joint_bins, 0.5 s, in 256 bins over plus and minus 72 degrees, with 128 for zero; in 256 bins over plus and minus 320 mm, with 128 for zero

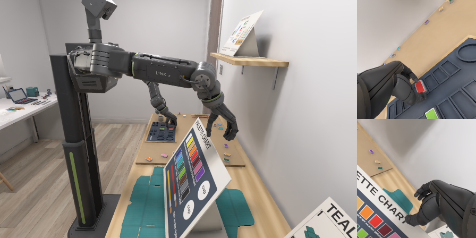R joints 103 56 -116 50 119 -58 -25, 608 -491 291, -16 1 -99, 97 21 -15, 47, tips 13 9 104, 18 69 105, 3 69 105, -11 69 102, -23 71 91. L joints 51 46 -97 112 10 -66 92, 439 144 32, 0 -1 -100, -100 -2 0, 17, tips 13 -17 104, 13 -55 105, 5 -38 52, -8 -36 47, -18 -35 42. Torso joints 866. Base. Camera 478 -1075 563, 0 93 -36, 100 1 3

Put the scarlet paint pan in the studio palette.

128 129 128 129 128 128 128 147 128 128 128 128 128 128 128 128 128 128 128 128 128 128 128 128 128 128 129 128 128 128 70 128 133 128 128 124 128 128 128 128 128 128 128 128 128 128 128 128 128 128
